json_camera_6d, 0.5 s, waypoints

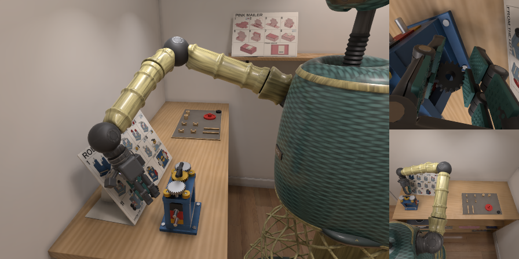R -151 207 726, 43 80 42, -64 -6 77, 33. Base. Camera 624, -1 -90 -44
{"arm": {"position": [-0.151, 0.207, 0.726], "rotation": [-0.638, 0.599, -0.484, -0.637, -0.057, 0.769], "gripper": 0.033}, "base": [0.000, 0.000, 0.000]}

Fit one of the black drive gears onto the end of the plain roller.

{"arm": {"position": [-0.122, 0.259, 0.643], "rotation": [-0.120, 0.854, -0.507, -0.897, 0.125, 0.423], "gripper": 0.023}, "base": [0.000, 0.000, 0.000]}
